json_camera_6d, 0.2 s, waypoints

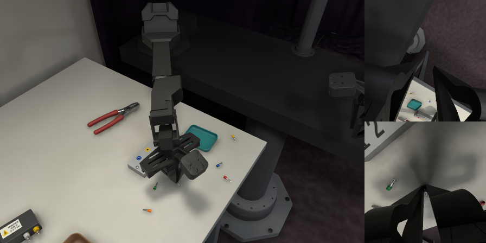R -16 147 723, 12 78 61, 78 -46 43, 5. L 402 20 667, -7 61 79, -28 75 -60, 27. Camera 1433, -1 -70 -71
{"right": {"position": [-0.016, 0.147, 0.723], "rotation": [-0.616, -0.421, 0.666, 0.779, -0.455, 0.432], "gripper": 0.005}, "left": {"position": [0.402, 0.020, 0.667], "rotation": [0.958, 0.263, -0.112, -0.276, 0.750, -0.601], "gripper": 0.027}}

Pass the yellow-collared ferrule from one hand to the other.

{"right": {"position": [-0.015, 0.134, 0.714], "rotation": [-0.613, -0.423, 0.667, 0.781, -0.452, 0.431], "gripper": 0.000}, "left": {"position": [0.401, 0.020, 0.667], "rotation": [0.958, 0.263, -0.112, -0.276, 0.750, -0.601], "gripper": 0.027}}
